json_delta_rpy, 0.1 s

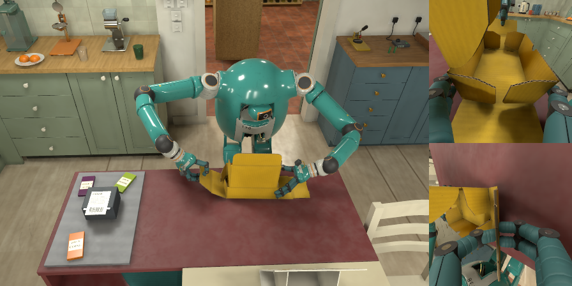R 498 -271 70, 5 66 -75, -1 -75 -66, 0, tips 0 -11 129, 12 4 130, -12 4 129. L 509 36 45, -4 -93 -38, -100 3 1, 126, tips 0 83 142, 12 -79 144, -12 -80 144. Base. Camera 1515 -277 1113, -76 4 -64, 5 100 0

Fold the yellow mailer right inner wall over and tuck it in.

{"right": {"position": {"x": -0.2, "y": 7.7, "z": 6.9}, "rotation": {"roll": -1.5, "pitch": -1.1, "yaw": 0.1}}}
